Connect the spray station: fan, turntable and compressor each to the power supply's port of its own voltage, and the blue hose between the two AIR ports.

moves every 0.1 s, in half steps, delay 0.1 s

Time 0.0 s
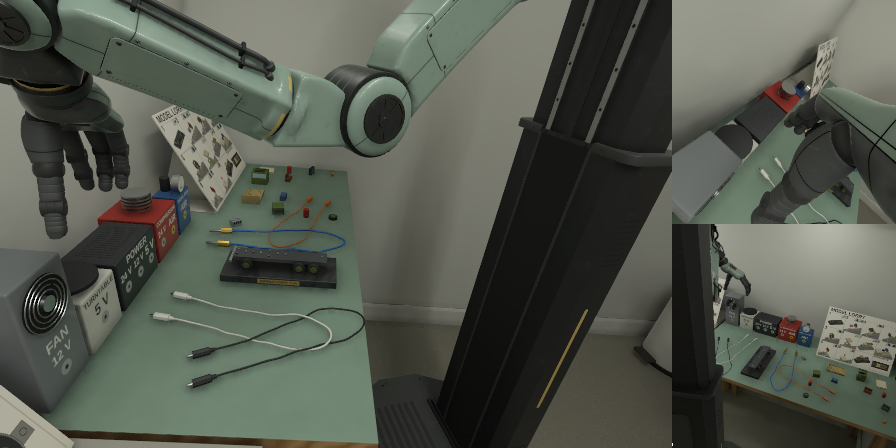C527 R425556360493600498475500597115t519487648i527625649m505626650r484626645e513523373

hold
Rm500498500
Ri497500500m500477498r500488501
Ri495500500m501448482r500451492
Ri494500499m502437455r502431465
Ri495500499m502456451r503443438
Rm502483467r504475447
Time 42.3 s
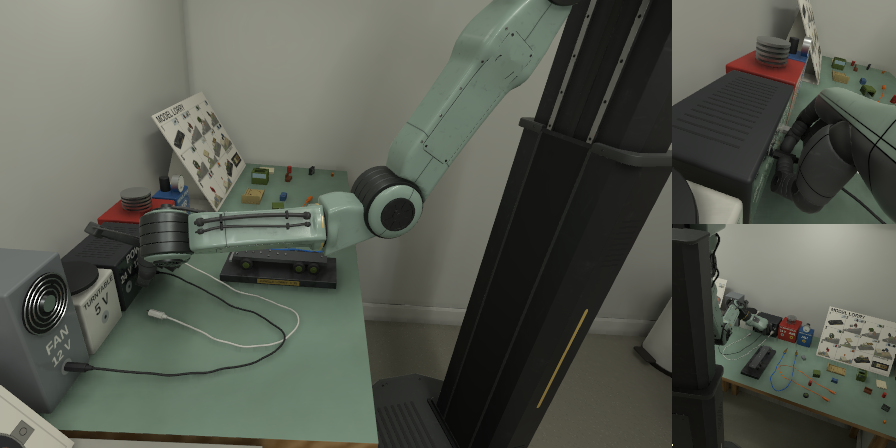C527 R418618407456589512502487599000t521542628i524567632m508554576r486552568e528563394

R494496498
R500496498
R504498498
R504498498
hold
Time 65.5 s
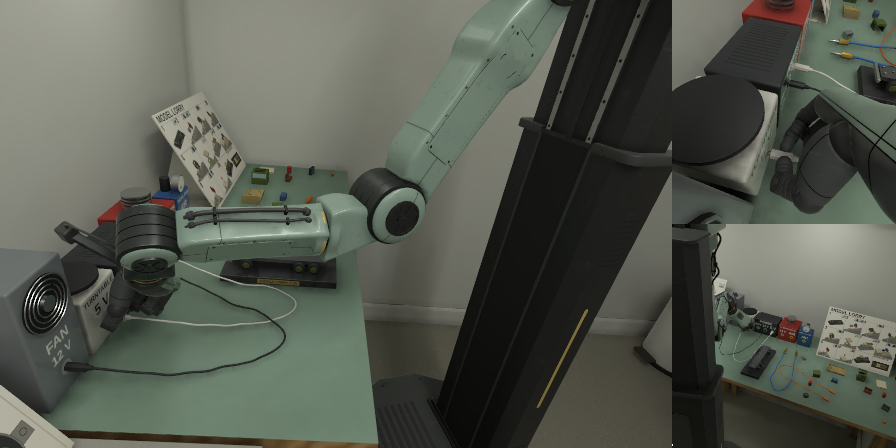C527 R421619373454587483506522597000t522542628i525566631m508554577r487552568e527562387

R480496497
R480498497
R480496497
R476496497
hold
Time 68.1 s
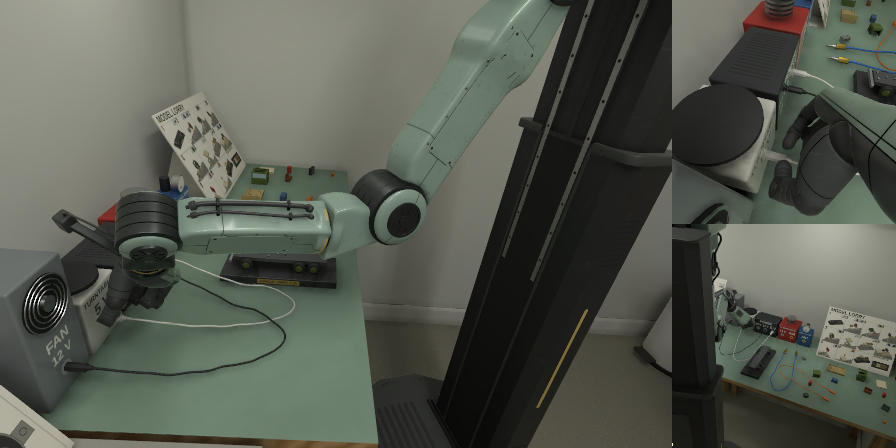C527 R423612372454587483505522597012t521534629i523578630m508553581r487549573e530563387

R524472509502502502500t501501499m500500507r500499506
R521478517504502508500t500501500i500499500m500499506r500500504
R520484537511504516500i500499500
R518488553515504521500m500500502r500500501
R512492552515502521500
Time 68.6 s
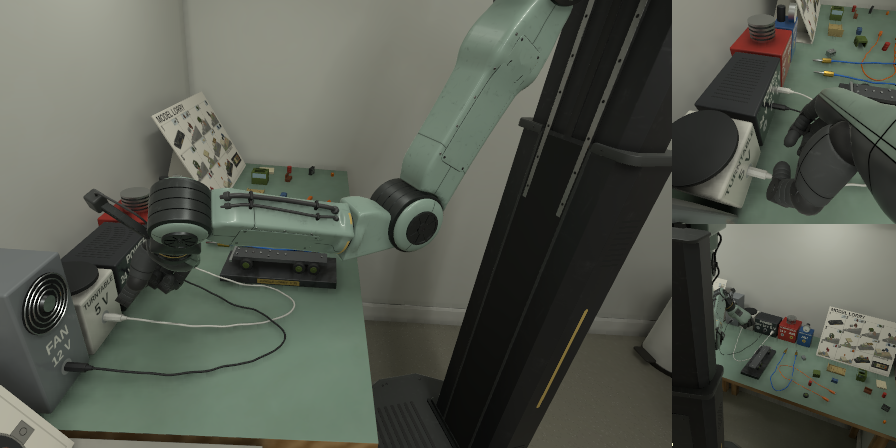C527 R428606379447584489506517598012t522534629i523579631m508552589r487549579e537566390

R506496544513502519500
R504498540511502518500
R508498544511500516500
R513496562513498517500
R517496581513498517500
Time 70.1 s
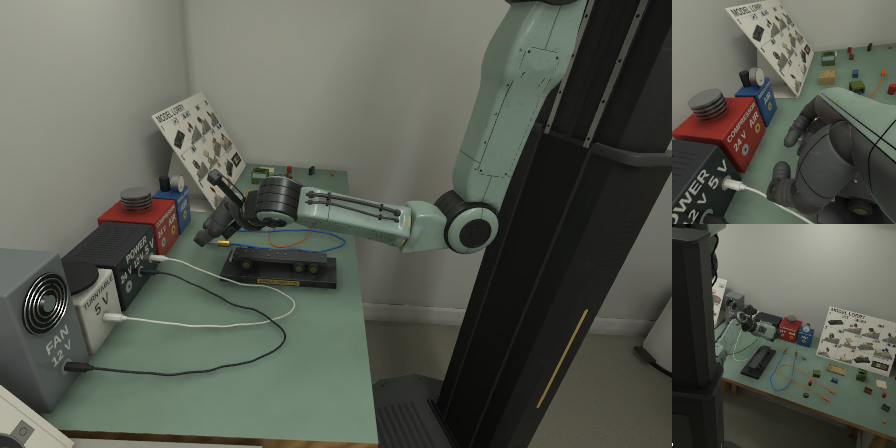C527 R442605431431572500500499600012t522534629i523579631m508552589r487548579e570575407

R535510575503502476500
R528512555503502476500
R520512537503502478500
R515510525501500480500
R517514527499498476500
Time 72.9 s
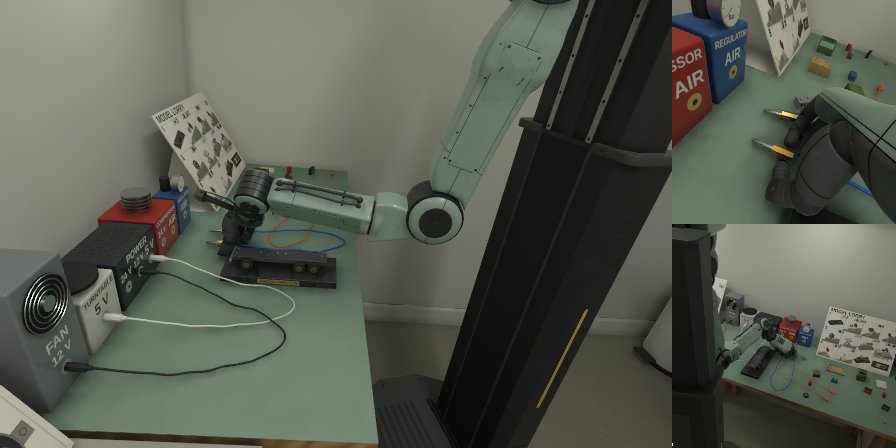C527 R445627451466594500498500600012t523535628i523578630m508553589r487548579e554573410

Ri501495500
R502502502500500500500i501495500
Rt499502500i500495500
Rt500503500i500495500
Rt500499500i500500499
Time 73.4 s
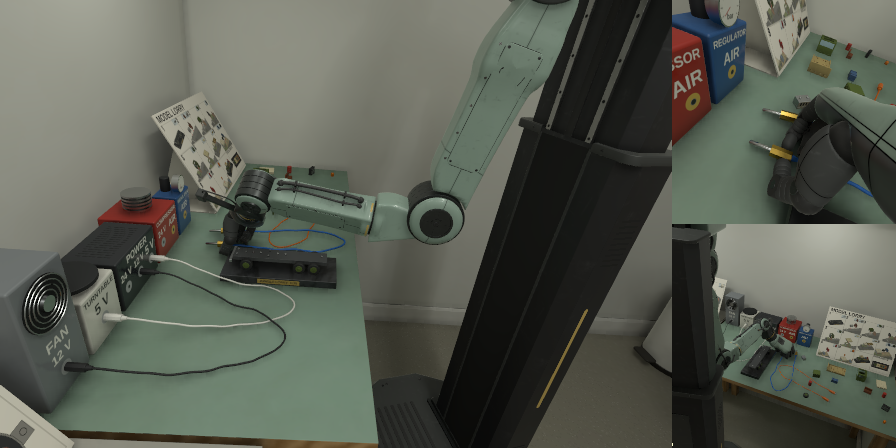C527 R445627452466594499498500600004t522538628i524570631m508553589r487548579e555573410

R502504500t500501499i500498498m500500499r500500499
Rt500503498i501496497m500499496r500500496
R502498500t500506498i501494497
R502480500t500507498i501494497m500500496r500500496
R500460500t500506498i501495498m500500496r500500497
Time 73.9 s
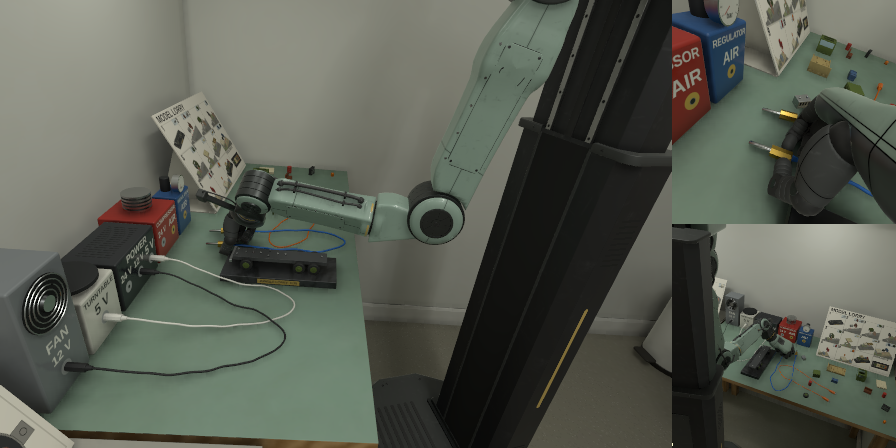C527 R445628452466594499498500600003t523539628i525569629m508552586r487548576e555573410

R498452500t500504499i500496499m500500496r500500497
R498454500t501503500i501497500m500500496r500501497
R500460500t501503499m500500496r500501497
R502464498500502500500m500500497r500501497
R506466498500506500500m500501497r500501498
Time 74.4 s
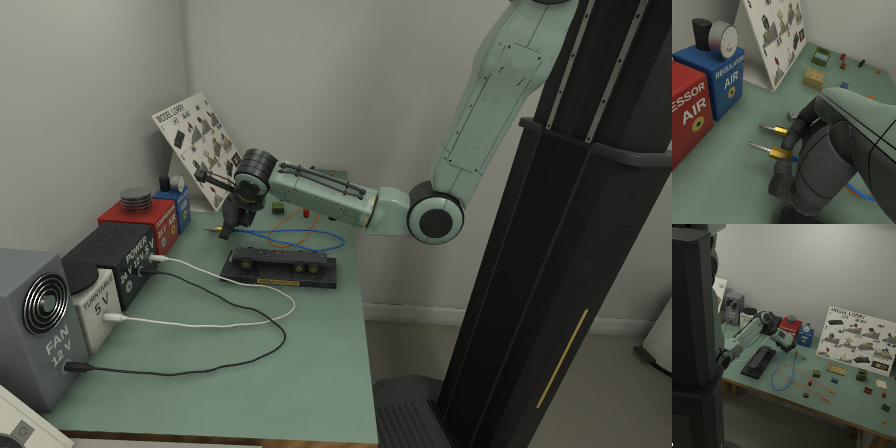C527 R445616452466594500498500600003t522539628i525569631m508552580r487549571e555573410

R506468496500508500500r500501498
R498488496500508500500i500496498m500501499r500502499
R488510497500508500500
R482522499i500497498
R482524499
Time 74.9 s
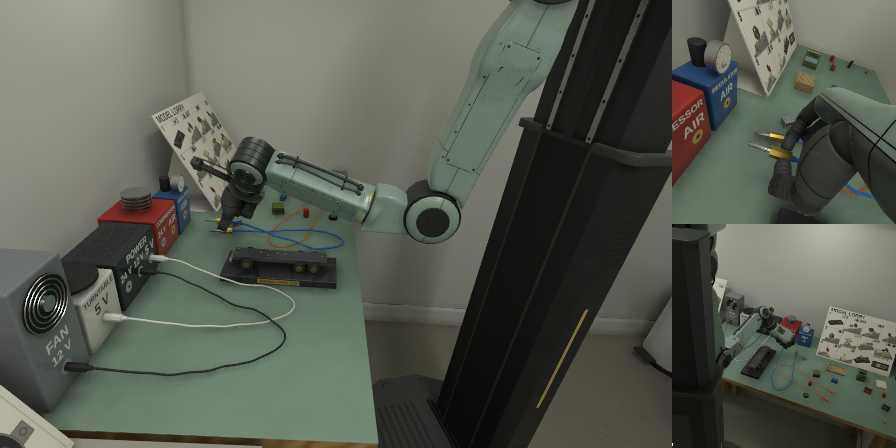C527 R445612451466594502505500600003t522539628i524569631m508553577r487552568e551573410

R480528499i501496498
R474528499500500500500i501497499
R472520499t501504498
R472510499t501505498i501496498m500501499r500500499
R482502501t501506498i501494497
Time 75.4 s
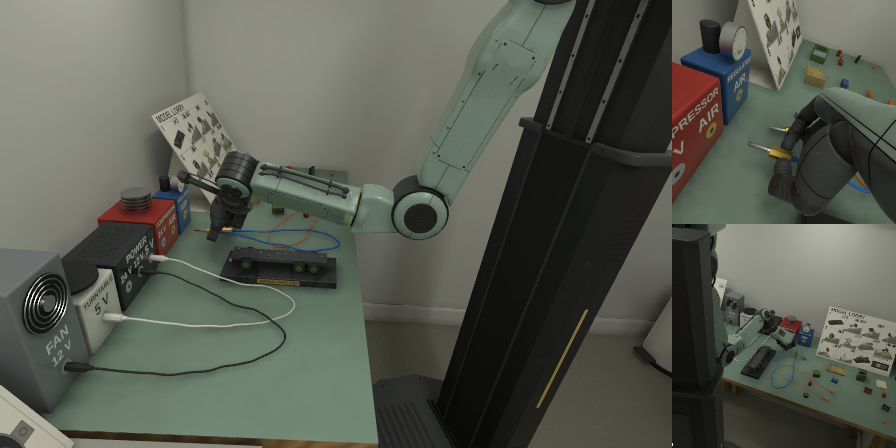C527 R439619451466594502505500600003t522539628i525569631m508553577r487552568e546571410

Rt500503499i500497498
R502498500
Rr500500501
Rt501503499m500500501
R498500500
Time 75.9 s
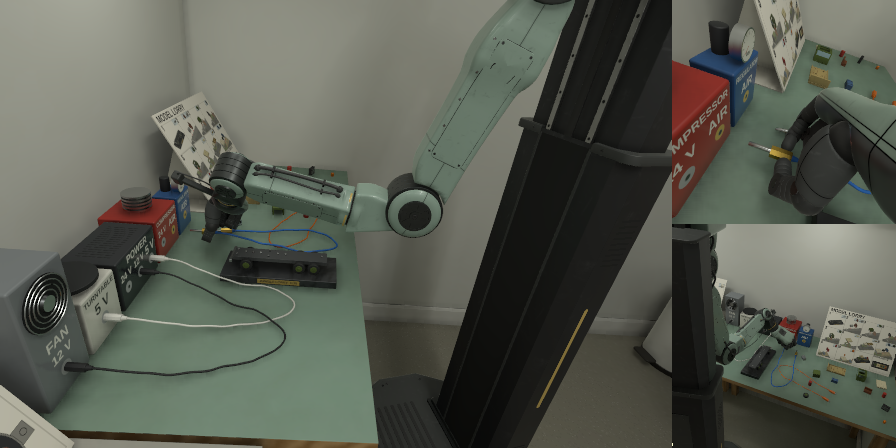C527 R437619451466594502505500600004t522539628i524569630m508554576r487552568e544571411

R490500500
R482500501500500498500
R478500501
R476500501500500498500
R476500501500500498500
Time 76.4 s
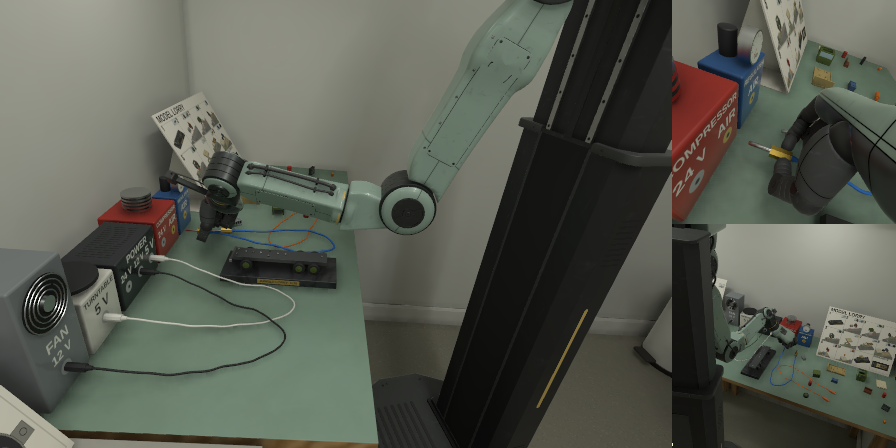C527 R433619451467594502505500600004t523539628i524569630m508554577r487552568e541569411

R478500501
R478498501500500498500
R480500501
R484500501
R488500499
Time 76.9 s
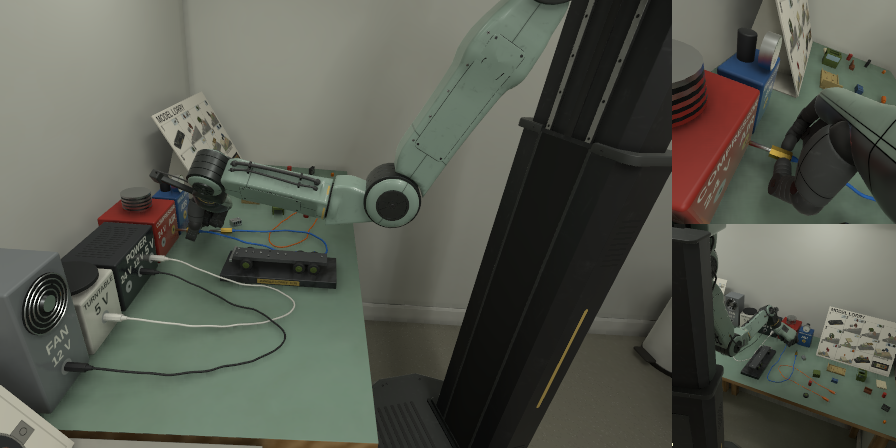C527 R427619451469595502505500600004t523539628i524569630m508554577r487552568e533566411

R490498498
R492498500
R494500500
hold
hold
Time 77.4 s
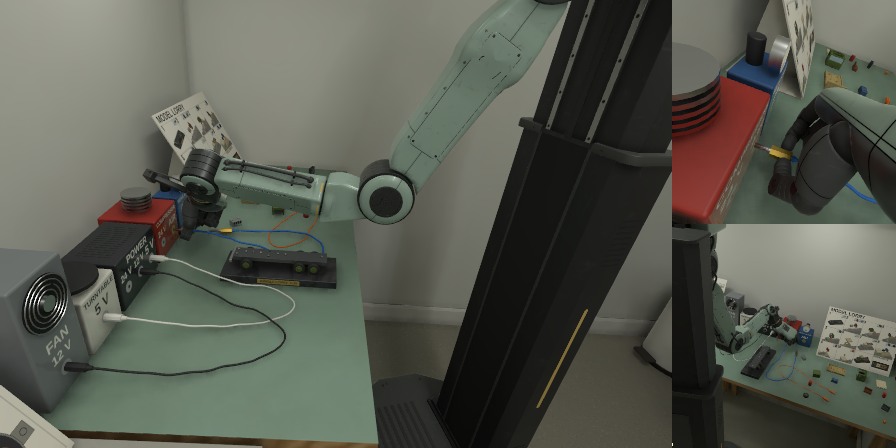C527 R424619451469595502505500600004t523539628i524569630m508554577r487552568e531565411

hold
hold
R500500500t501506497i501495498m500499501r500499501
R494498498t501509496i501492497m500499500r500499500
R490498498i501492496m500500499r500500499
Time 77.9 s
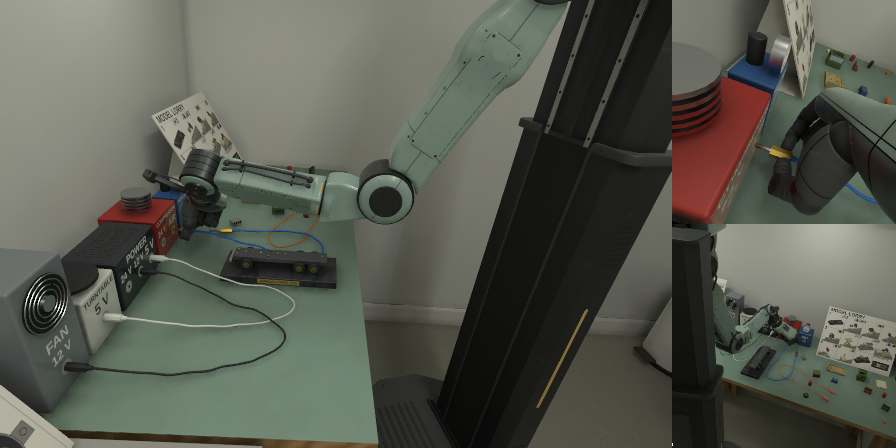C527 R424619451469595502505500600003t523539628i525569630m508554577r487551569e531565411

R488498499t501510496i502491496
R488498499t502512495i502489494
R486498499t502513494i502487493
R486498499t502515493i503485492
R486498499t503517492i504483491
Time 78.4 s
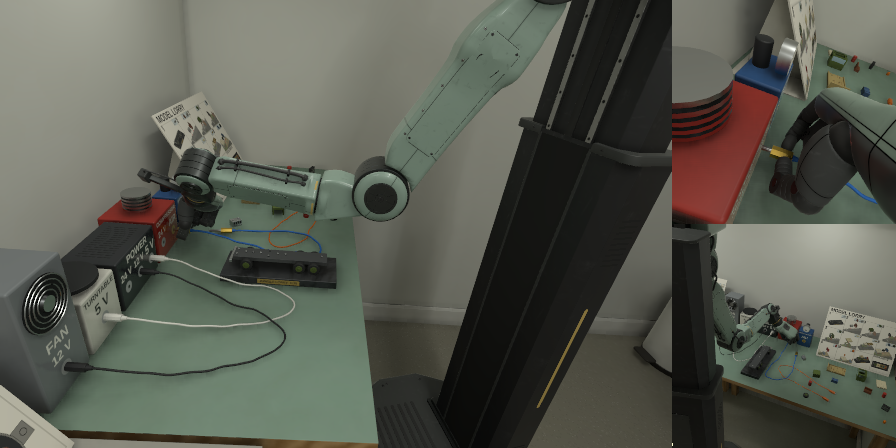C527 R422619451469595502505500600002t522541628i524569630m508554576r487551568e528564412

R484498499t504519491i504482490
R482498497t504519490i504481489
R480498497
R478498499
R478498499
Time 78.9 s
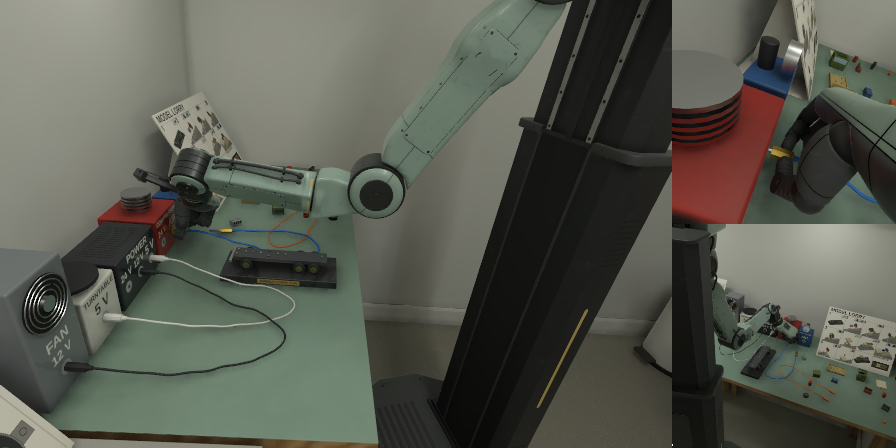C527 R420619451469595502506500600001t521541628i524568630m508554576r487551568e526563412

R480498497
R480498497
R478498497
R476498497
hold
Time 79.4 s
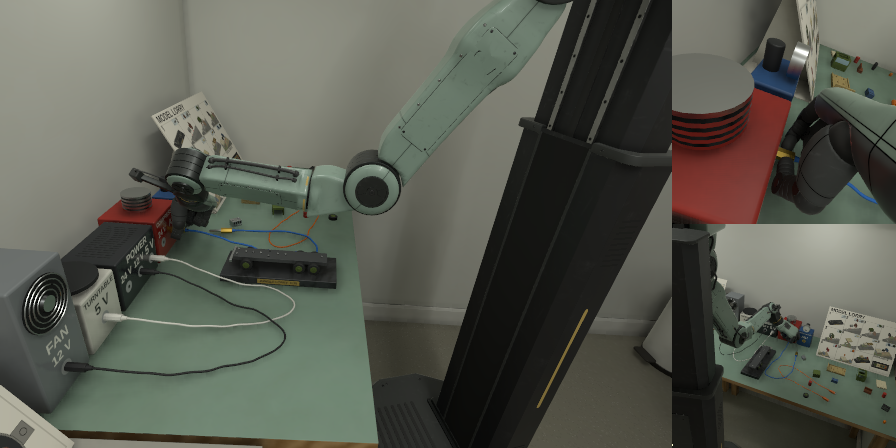C527 R418619451469595502506500600001t519542627i524569630m508554576r487551568e523562412

R496504500500500500500
hold
hold
hold
hold
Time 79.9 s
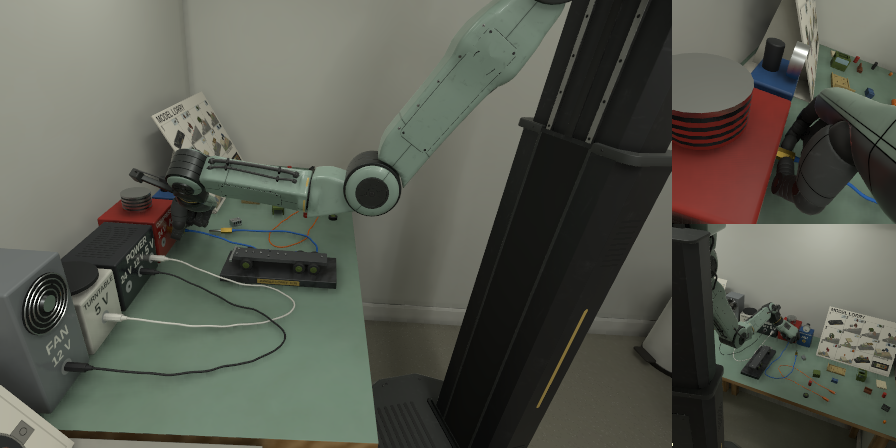C527 R418619451468595502506499600001t520541627i525568630m508554576r487551568e524562412

hold
R500502500
R504502500
R504502500
Rt504517492i504483490m500500499
Rt504519490i504481488
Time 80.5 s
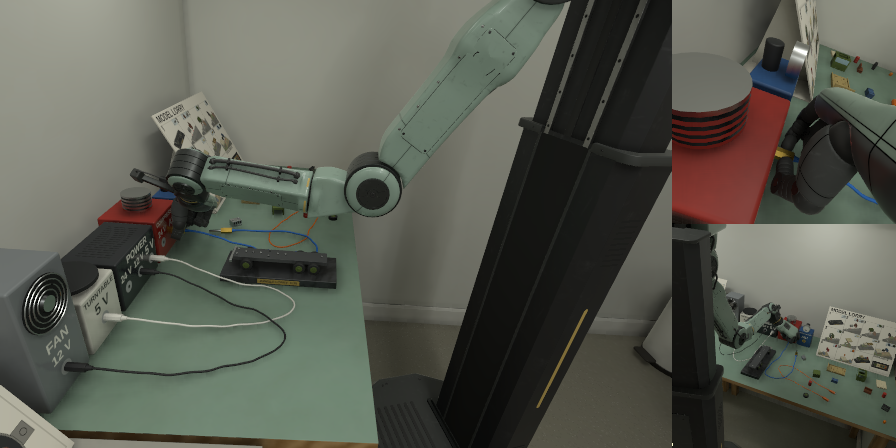C527 R419619451469595502506500600001t521541627i525568630m508554576r487551568e525562412

hold
Rt503515493i503485492
R502502500t501505498i501495498
R500502500t500499500i499500500
Ri499500500
Ri500501500
Rt501500500
R502500500t501497500i500503499
R512484499t501493501i499509499m500499504r500499503
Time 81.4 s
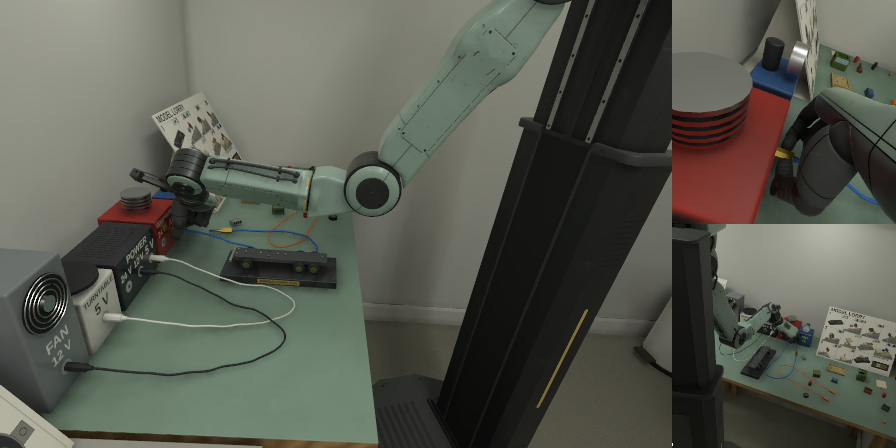C527 R419619451469595502506500600004t521539628i524570631m508554575r487551568e525562412

R522468501t501490501i498511499m500498508r500498507
R528462501t501495500i499507500m500499510r500497508
R528464501t501500500m500500507r500499507
R524470503500500498500t500503500i500499500m500500505r500499505
R522478507502498494500m500500503r500500503
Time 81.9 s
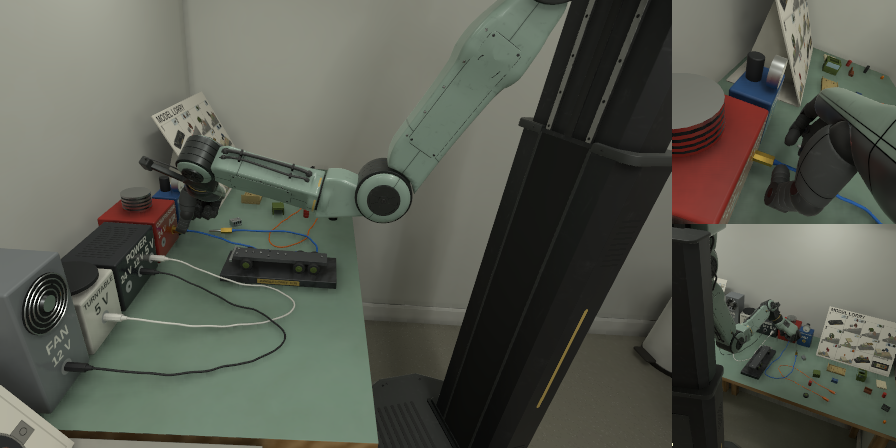C527 R425612451469595502506500600017t522530628i523581630m508552586r487548576e530565411

R529484517501494488500t500501500m500500502
R533488525501490486500
R527496523501490486500m500500501
R519504521501492484500
R521508529503488480500
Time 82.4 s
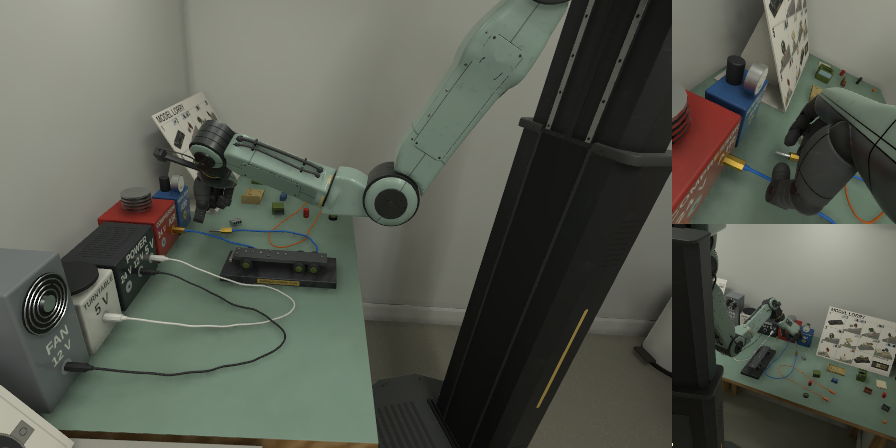C527 R433608455478597502499498600014t522533628i523580630m508552589r487548579e534567413

R528510537503484476500
R530508537501486476500
R525506531501488480500
R521506525501488482500
R519508519499490484500
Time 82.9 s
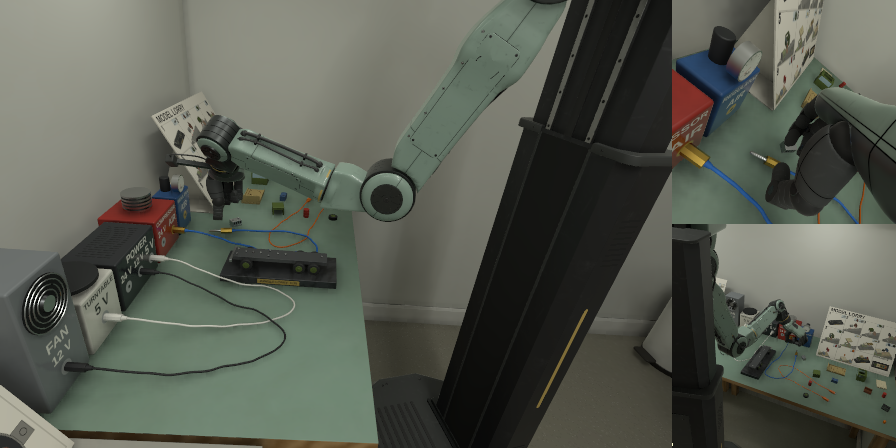C527 R441611465500600502485498599014t522533628i523580630m508552589r487548579e533566417

R517518517499492488500
R515528517500494490500
R508530510500496494500
R502528502
R500518500
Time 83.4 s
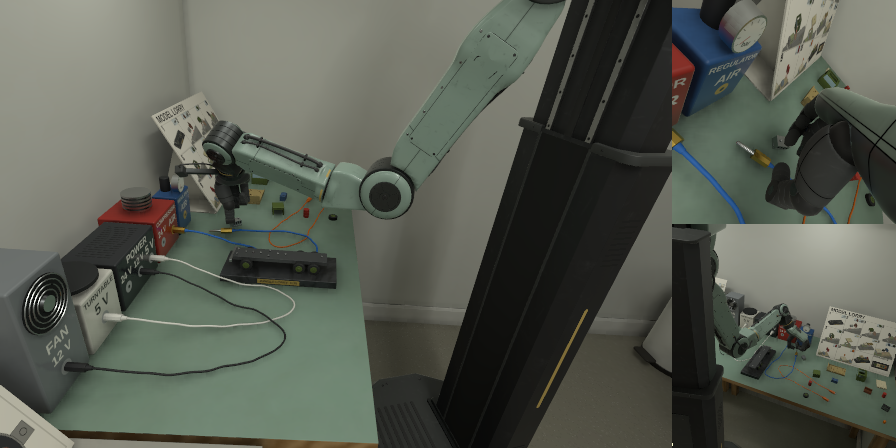C527 R445616469509600501479501598014t522533628i523580630m508552589r487548579e533566418

hold
hold
hold
hold
R488512497500498500500
R478526493500496500500
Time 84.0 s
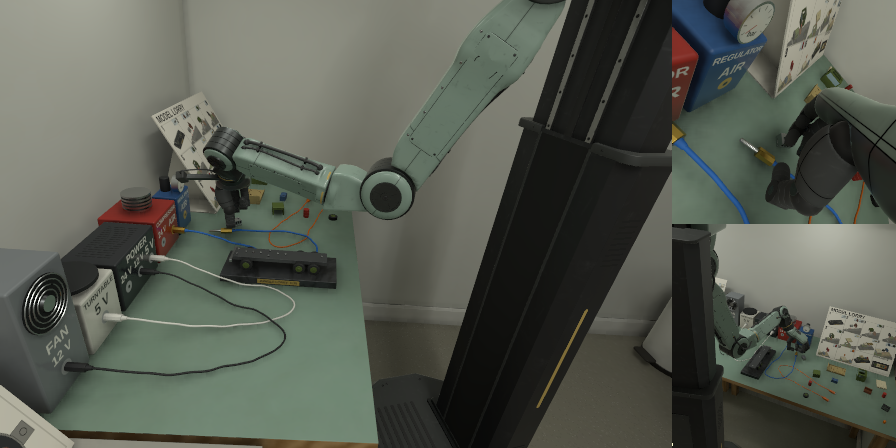C527 R444619469509600502478500598014t522533628i523580630m508552589r487548579e533566418

R476532493
R480534495500498500500
R488528497
R496520498
hold
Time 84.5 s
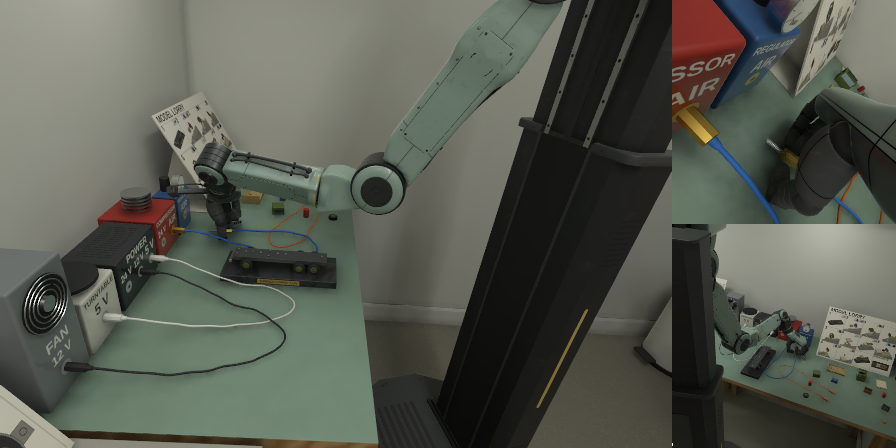C527 R439627468509600502477500597014t522533628i523580630m508552589r487548579e529564418

R502504500i500500501
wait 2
Rt500501500i500500501
Rt500505500i500496501
hold
Ri500496501
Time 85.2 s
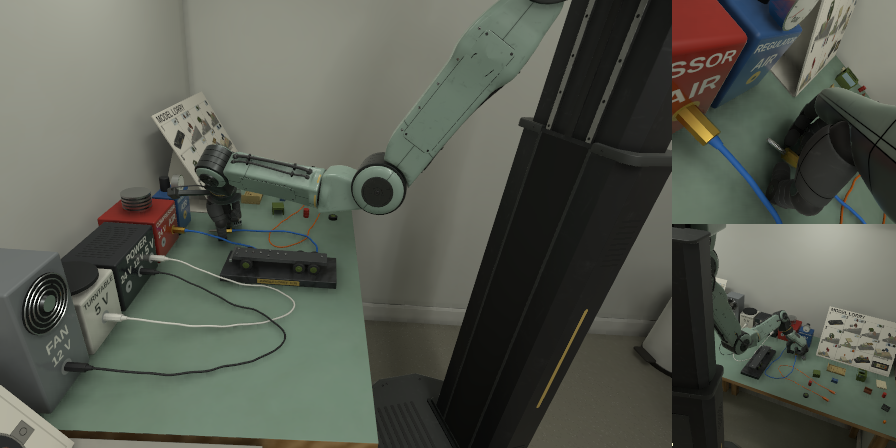C527 R439627468509600502477500597010t522535629i523577630m508552589r487548579e529564418

R502504498t500502500i500496501
Ri500496501
Rt500502500i500496500
Rt500502500i500495500
Rt500503500i500500501
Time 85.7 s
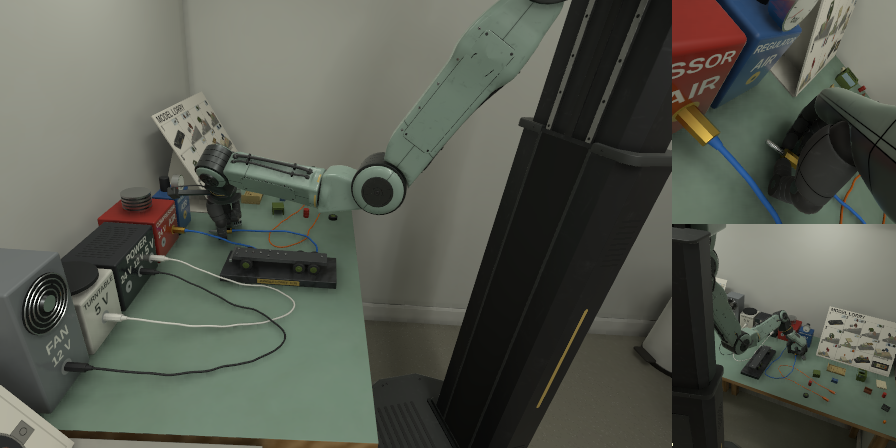C527 R439627468509600502477500597004t522539629i524572630m508552589r487548579e529564418

Rt500500499i500499500
Rt500502498i500498499m500500497r500500498
Rt501504498i501496498m500499496r500500496
Rt501504498m500500496
Rt501505499i501495499m500500496r500500497
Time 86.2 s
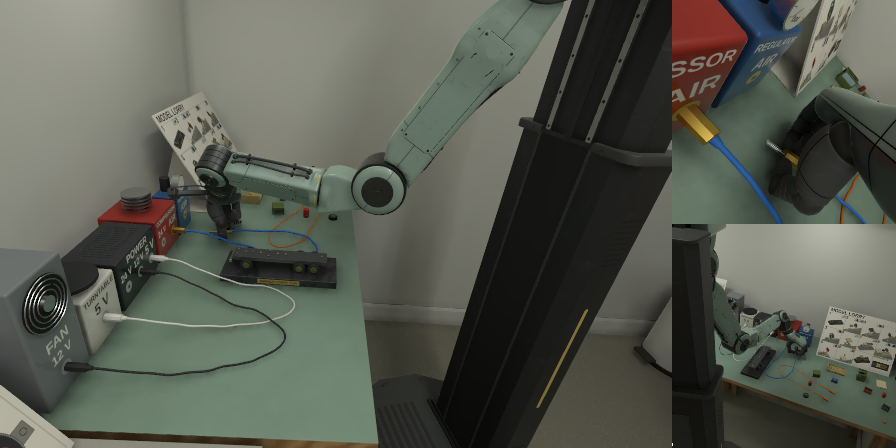C527 R439627468509600502477500597003t522539628i524571629m508552587r487549577e529564418

Rm500500496r500500497
Rm500500496r500500497
Rt501505498i501494498m500500496r500501497
Rm500500496r500501497
hold
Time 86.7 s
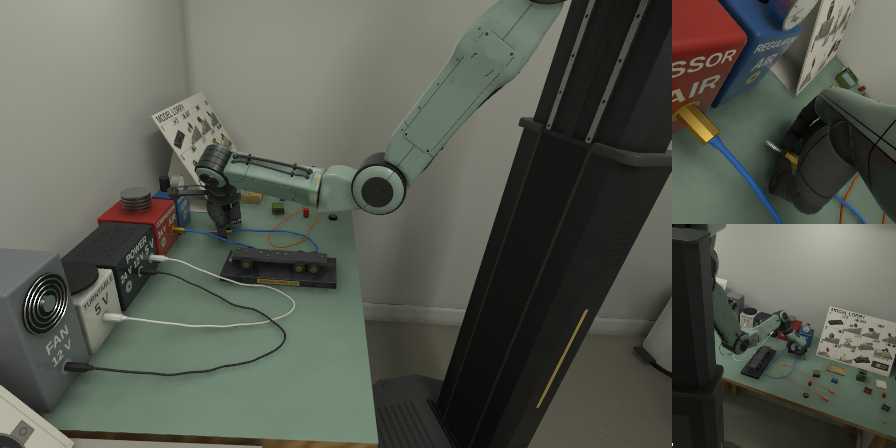C527 R439627468509600502477500597002t522540628i525570630m508552580r487549572e529564418

Rm500501498r500501497
hold
hold
R496502494500502500500m500501499r500502499
R490498488500506500500
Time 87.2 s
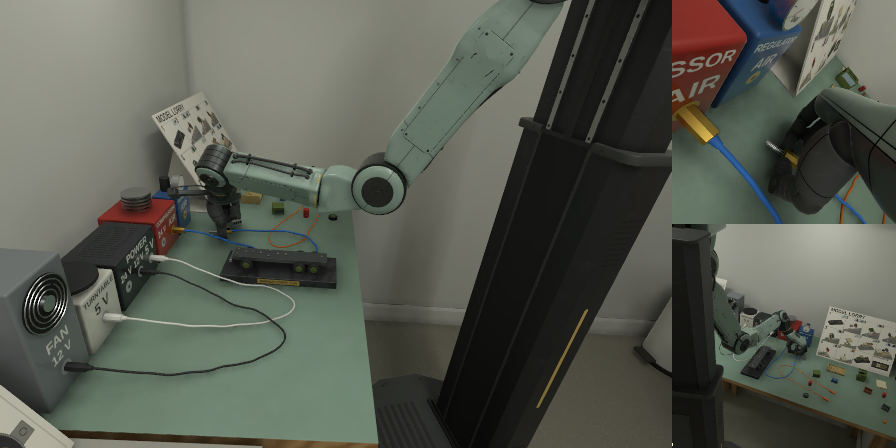C527 R439627468509600502477500597002t523540628i525570630m508553577r487550568e529564418

R487498487500510498500
R485500487500510498500
R488500489500508500500
R492502490500506500500
R494502494
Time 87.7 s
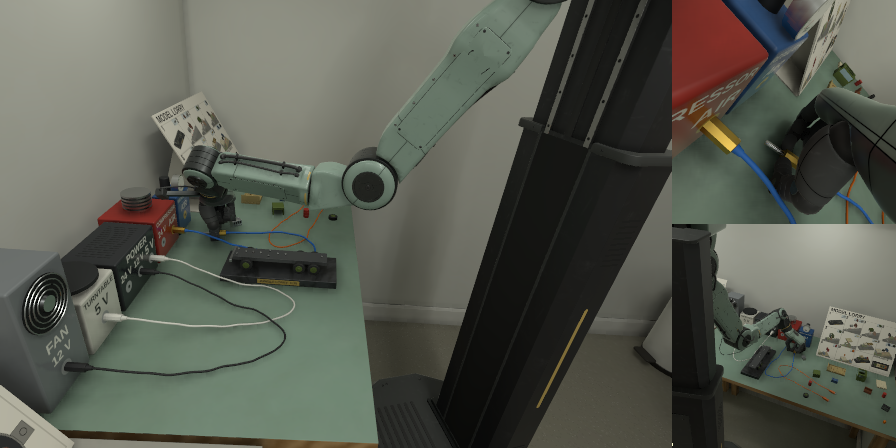C527 R436627464509600501485500599003t523540628i525570630m508554576r487552568e524561417

hold
hold
hold
Rt500506498
Rt500503499i500498499m500499503r500498502
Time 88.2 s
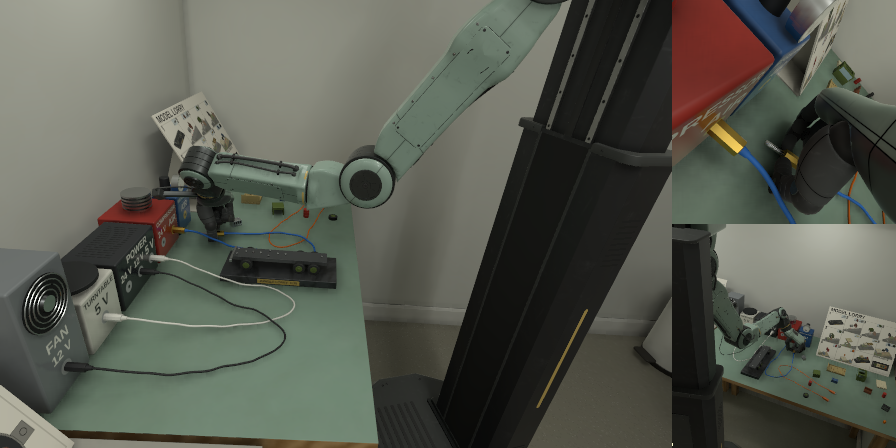C527 R435627464509600501485500599003t522540628i525570630m508554576r487552568e523561417

Rt500497500i499505500m500498508r500497508
Rt500493502i498510500m500499511r500499508
Rt500492502i498510500m500499509r500498508
Rt500494500i499509501m499501505r500499505
Rt500495500
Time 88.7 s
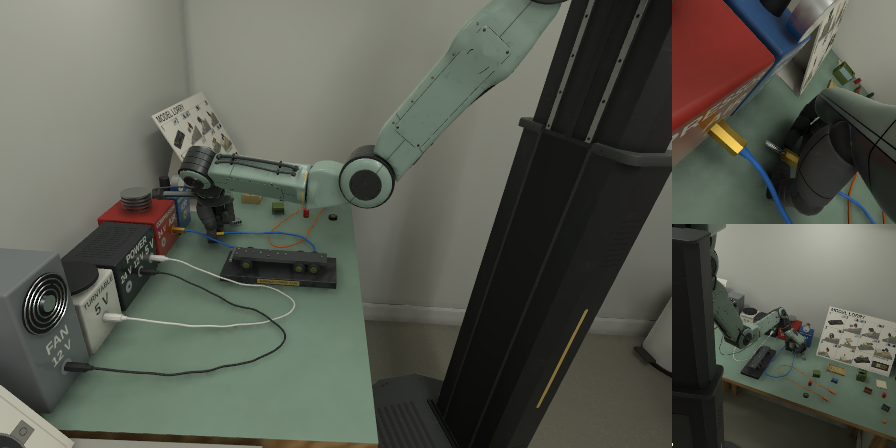C527 R435627464509600501485500599014t522533629i523580630m508552589r487548578e523561417

Rt500497499
hold
hold
R500504500t500501500i499502502
R500502500i499501502
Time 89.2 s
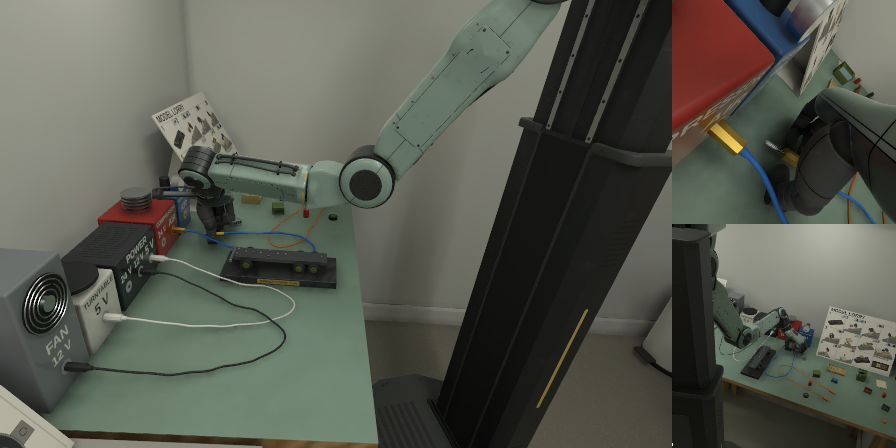C527 R435627464509600501485500599017t522531628i523581630m507553589r487549579e523561417

R500500500
R502490500
R506478502500500502500
R512472501498500508500t500501501i500499500
R518474501497500516500i500498499
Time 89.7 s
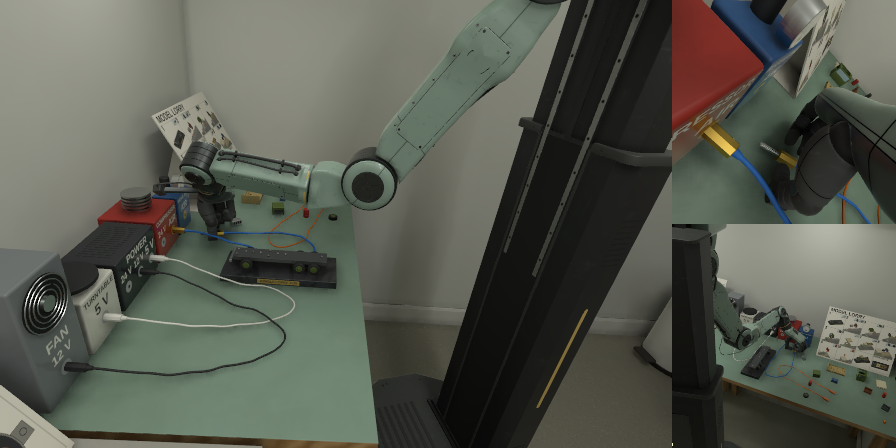C527 R436624464508600501485500599017t522532628i523582632m507553589r487549579e524562417

R524482503497500524500
R528490505495500530500
R530494505493502534500t500500499
R530492505495502534500
R528494505497500532500
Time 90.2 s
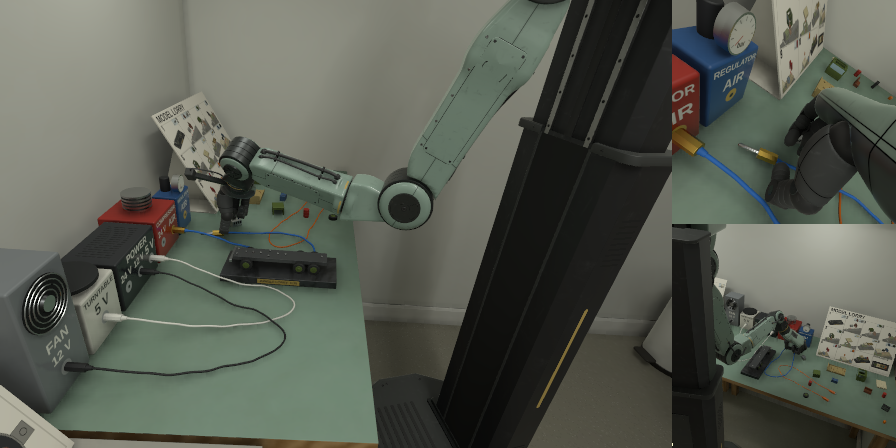C527 R443620465478598497486500599015t522533628i523581631m507553589r487549579e547571415

R526496503497500528500
R520496503497500522500
R514498503497500518500
hold
R502500500
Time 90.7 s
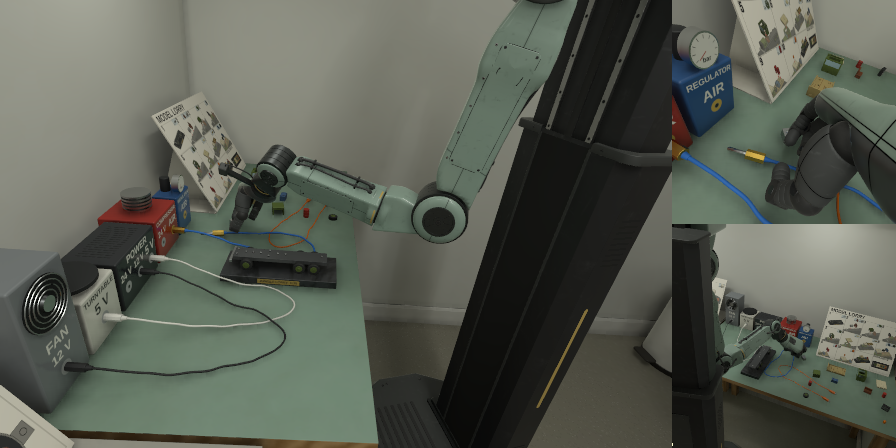C527 R447619466461592494486500599015t522532628i523581631m507553589r487549579e559574413

hold
hold
R482512499500494500500
R464524498500488500500
R458532496500486500500
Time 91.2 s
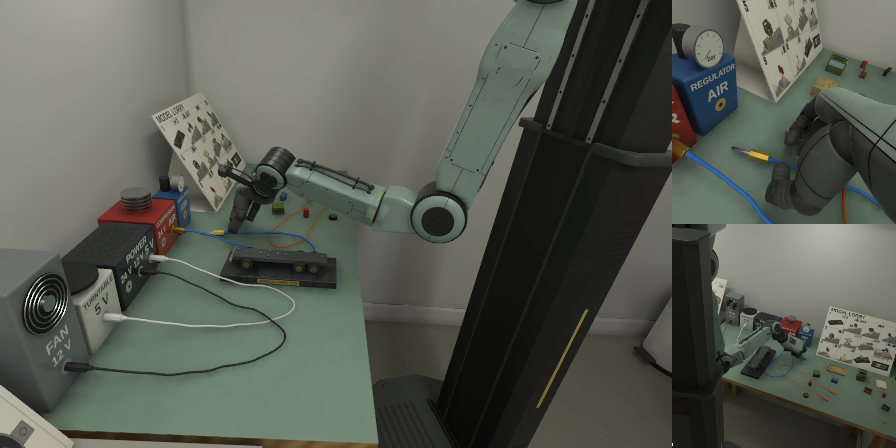C527 R444620465461592493482500598015t522532628i523581631m507553589r487549579e558574413

R460532496500488502500
R474530497500492502500
R490522498500496500500
R498512498
hold
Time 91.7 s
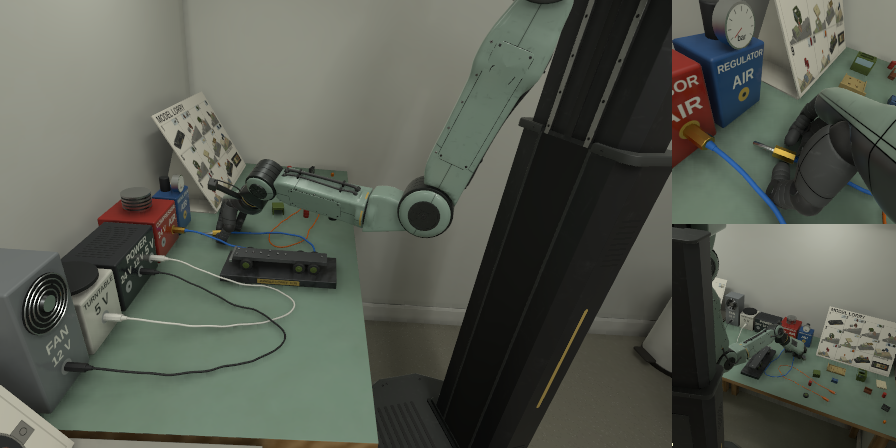C527 R437627464461592490475500597015t522532628i523580630m507553589r487549579e552573415

hold
R504506500t500503500i500497500
R508506502t500504500i501495500
hold
R506504500t499503501i500496501
Ri500496501
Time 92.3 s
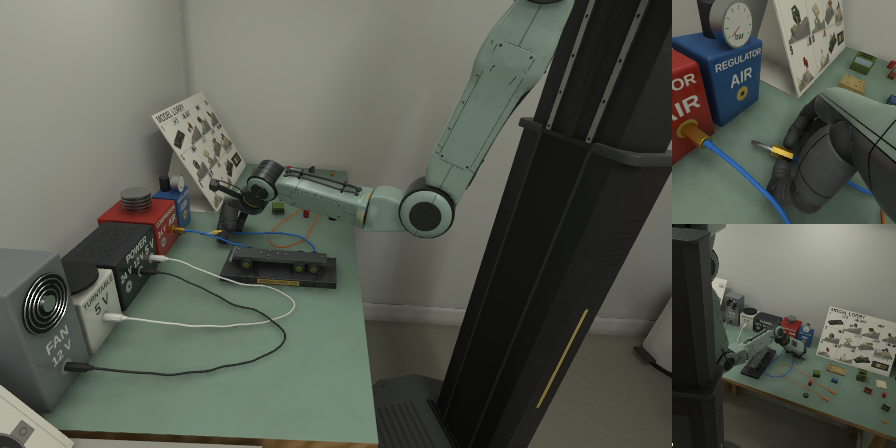C527 R438627465461592490475500597010t523536628i524576630m507553589r487549579e553573415

Ri500495500
R502506500t499502500i500495500
Rt500503500i501495500
Rt499503500i500499500
Rt499500499i500498499
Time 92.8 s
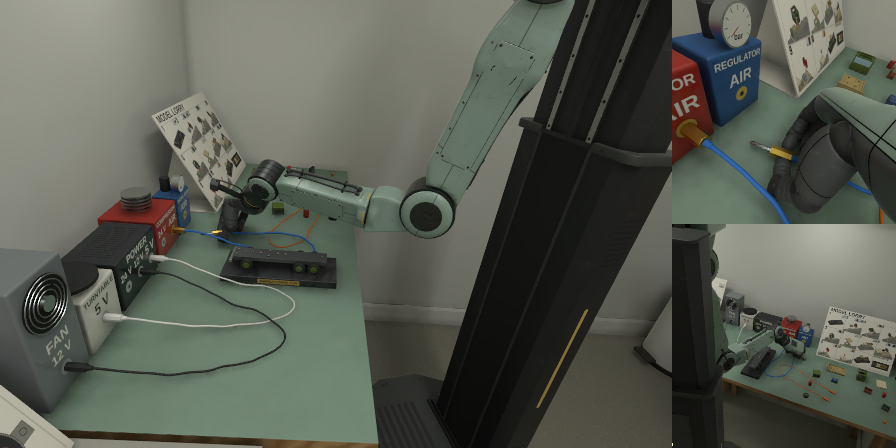C527 R438627465461592490475500597004t523539629i524570631m507553589r487549579e553573415

R502502500t500502498i501496497m501500498r500500498
R502484500t500505497i501493496m501500496r500500496
R500464500i501494497
R498452500t500503499i500497499m500500496r500500497
R500452500t500502500i500499500m500500496r500500497
